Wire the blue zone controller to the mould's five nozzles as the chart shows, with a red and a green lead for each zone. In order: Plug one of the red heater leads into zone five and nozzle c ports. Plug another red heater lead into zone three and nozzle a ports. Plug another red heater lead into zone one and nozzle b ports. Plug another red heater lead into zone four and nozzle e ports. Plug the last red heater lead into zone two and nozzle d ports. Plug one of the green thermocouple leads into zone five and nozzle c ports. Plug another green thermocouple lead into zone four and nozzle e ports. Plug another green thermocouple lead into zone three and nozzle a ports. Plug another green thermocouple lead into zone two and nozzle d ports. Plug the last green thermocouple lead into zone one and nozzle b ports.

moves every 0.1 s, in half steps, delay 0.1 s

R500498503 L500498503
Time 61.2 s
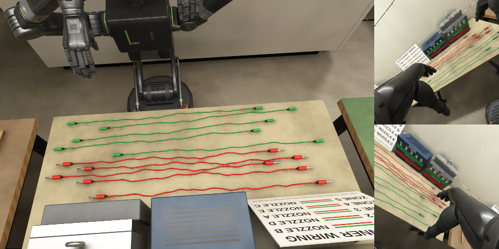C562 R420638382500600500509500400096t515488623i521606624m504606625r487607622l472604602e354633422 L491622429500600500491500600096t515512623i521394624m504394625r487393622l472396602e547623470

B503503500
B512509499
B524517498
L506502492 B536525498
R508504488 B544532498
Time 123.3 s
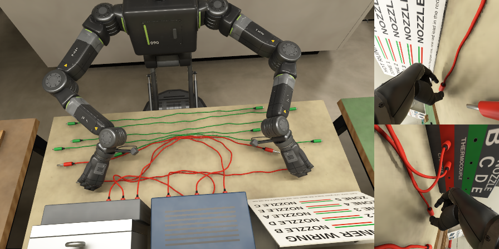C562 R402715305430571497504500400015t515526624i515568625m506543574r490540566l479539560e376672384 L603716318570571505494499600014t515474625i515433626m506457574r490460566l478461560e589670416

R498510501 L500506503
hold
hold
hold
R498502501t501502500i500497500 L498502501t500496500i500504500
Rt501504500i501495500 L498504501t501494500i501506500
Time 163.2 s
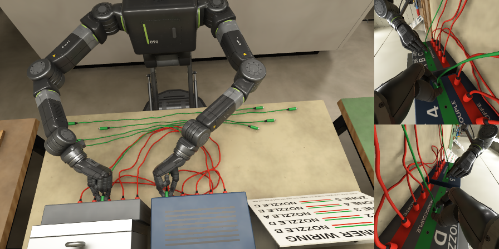C562 R426692285508553416600500509000t515537624i516558626m507545563r490543556l478542551e364666390 L479692289506554416600500507000t516462624i516441625m507455563r490457556l478458551e551664387

L507502489
hold
hold
R502498493e498492501 L505500493
R503498500t501524490i504474488 L503500497t501477490i504523490
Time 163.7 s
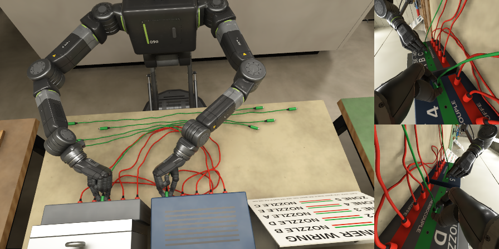C562 R426692285508553416600500509000t515537624i516558626m507545563r490543556l478542551e364666390 L479692288506553416600500507000t516462624i516441625m507455562r490457556l478458551e551665387

R503498500t501509497i502490497 L504498499t500491497i501509497
R503498500500500500500t501500500i499500500 L504498499t500501500i499500500
Rt500499500i499501500 Li498499500
Rt500499500i499502500 Lt500502500i499499500
Rt500498499i499502499 Lt500502500i500499500
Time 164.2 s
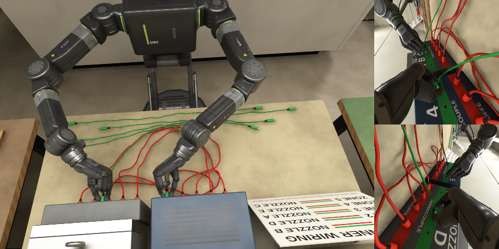C562 R426693285507553415600500509003t514534624i516560627m507545563r490543556l478542551e363664391 L479692288506553416600500507002t516464624i515439626m507455562r490457556l478458551e552664387

Rt500496499i499506499m500500501r500500501l500500501 Lt500506500i500496499m500500501r500500501l500500501
Rt501493500i499507499m500498504r500497503l501498503 Lt500506500i500495499m500501505r500502504l501502503
Ri500504500m500499503r500498506l501497504 Lt499505500m500503506r500501504l501503504
Rt501498501i500501500m500499507r500499504l500499503 Li500499500m500501507r500502506l500501503
R503496503r500500503l500500502 Li500502500m500500504l500501502
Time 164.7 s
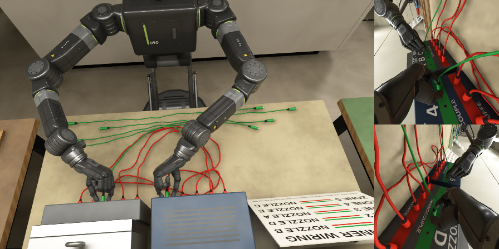C562 R426693285507553415600500509012t515528624i515566626m507544566r490541560l478540554e363664391 L479692288506553416600500508010t516471624i515433625m507457567r490459560l478460554e552664387

R502492509t500501500m500500503r500500502l500500502 L500494510500498500500m500500503r500500504l500500502
R500486516500502500500m500500502r500500502 L501488517m500500502r500500502
R497476528502506499500m499500502r500500502l500500502 L506478532500494500500m499500502r500500502l501500502
R492470540503512497500r500500502 L510472546500492503500i500499500m499500502r500500502
R484470552506520498500m500500502r500500502l501500502 L523470562500486503500m500500502r500500502l500500502
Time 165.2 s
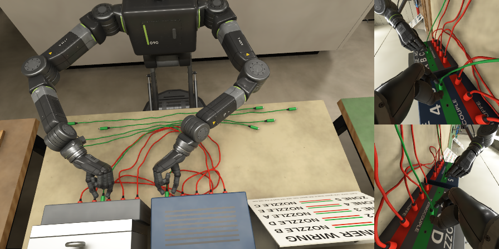C562 R425690289505553416600499506011t515528624i515566626m506543572r490541564l478540557e360662393 L480690292509553416599500510010t515471624i515435625m506457572r490459565l479461557e554664388

R473470559509526495500r500500502 L539472572497480503500m500499502l500500502
R462476560513532494500e457448546 L557478578497474503500
R455484558515538493500l500499501e462464545 L571490579497472503500
R447494555515542493500 L581502576498470504500
R444504552514542491500 L587514573500468503500
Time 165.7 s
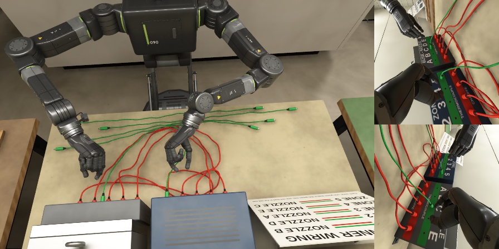C562 R415685304486561422598496479011t515528624i515566626m507543574r490541566l479539559e350651403 L493685311524552418595503530011t515471624i516434625m506457574r490459566l479461559e569667396

R443510547512542493500 L589516569503468503500
R443516547511542491500 L590518568505468503500e553508552
R443518547511542491500 L590520568505468503500e552502553
R443520547509542492500 L590520568508468504500
R442522546509542495500 L592520567509468505500
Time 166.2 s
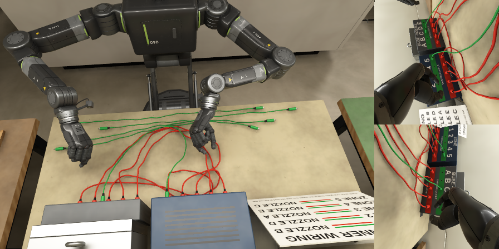C562 R399689316465570438583493444011t515528624i515566626m507543574r490541566l478539559e342653414 L516689329543555428584506555011t515471624i516434625m506457574r490459566l479461559e584671410

R442520546509540495500 L592518567511470507500
R440520547509540495500 L593520568512470508500
R440518547506542495500 L592518567515470508500
R442522546506542498500 L590520565515468511500
R440524544507542499500 L587522568515468511500
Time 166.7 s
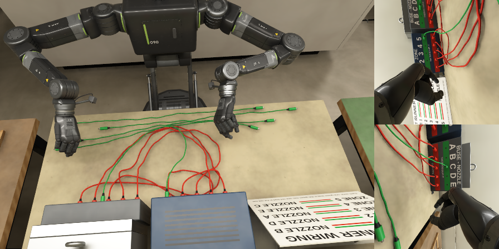C562 R383695329449576459557494418011t515528624i515566626m507543574r490541566l478539559e338655422 L540694347555565447566505575011t515471624i516434625m506457574r490459566l479461559e596670427

R444528542507540499500 L583528566516470513500
R448532538506540498500 L575532562514470514500
R459534532506536498500 L561536551511474514500
R468532524506530501500 L545534538512478511500
R480526514506522501500 L528528524509484508500
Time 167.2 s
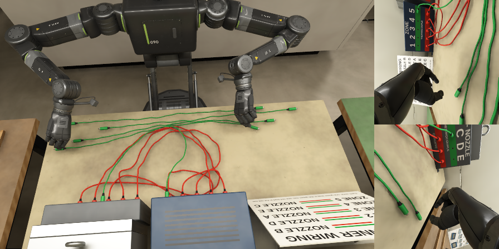C562 R370703339441578482526498403011t515528624i515566626m507543574r490541566l478539559e336657426 L559703363557576470544502590011t515471624i516434625m506457574r490459566l479461559e603665446

R491518505503514500500 L515520511504490505500
R497510500
L501502502500498500500
hold
hold
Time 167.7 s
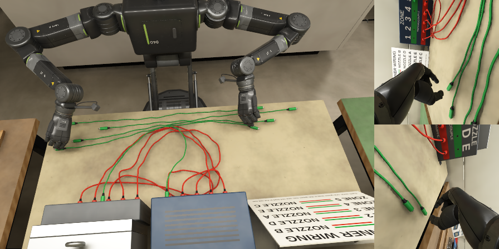C562 R368707340439578489517499402011t515528624i515566626m507543574r490541566l478539559e337658425 L561707365557579476538501592011t515471624i516434625m506457574r490459566l479461559e604665449

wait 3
R499500498 L500500497
hold
L499500498
hold
hold
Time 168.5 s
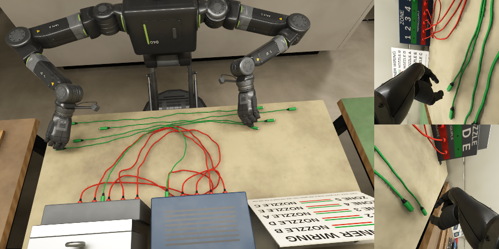C562 R367707340439578489517499402011t515528624i515566626m507543574r490541566l478539559e337658424 L561707365557579476538501592011t515471624i516434625m506457574r490459566l479461559e604665449

hold
R500502500500500503500 L500502500499500496500
R500506500499502508500 L500506500497498490500t500494499i500505499m500500499r500500499
R500514500498504517500e511500475 L500514500496496483500t500499500i500501500m500500501r500501500
R499520498498506525500 L502522499494496477500t500496499i500503499m500499500e493516472
R499524496496506529500 L502528499490494472500t501488497i502512497m500500498r500500498l500500498e488524466
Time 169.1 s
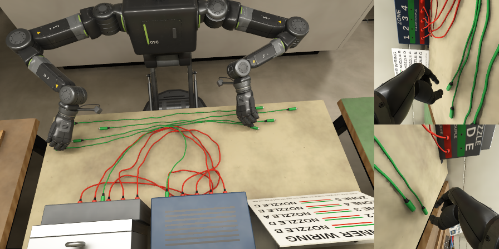C562 R367709340432573489516500401011t515528624i515566626m507543574r490541566l478539559e338658422 L561709365564573475537499593007t515468624i516436625m506457574r490460566l479461559e603667446

R497528497496506529500 L503526497489494471500t500499500i499500500m499500500r500499500l501500500e487530469
R499530498498504525500 L501528502491496476500t501493498i501507498m500500499r500499498l500500499e484538477
R500528500497504521500 L501528502492496481500t499509502i498493502m500500502r500500501l500500501e488532482
R500526503499502514500 L501528502495498488500
R500522503 L500524500i499494502m500500501
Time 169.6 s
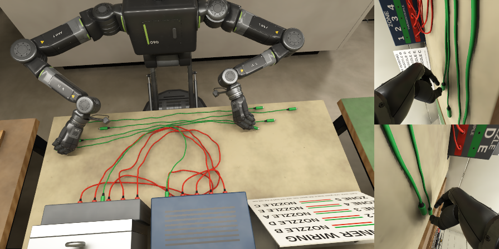C562 R366716339418556490511500401011t515528624i515566626m507543574r490541566l478539559e343662413 L563716364579556473533500595002t516465623i516440624m506456574r490460565l478461559e600674440

R498514501 L498514501500500497500
R500506500 L498506501
hold
L501500502
hold
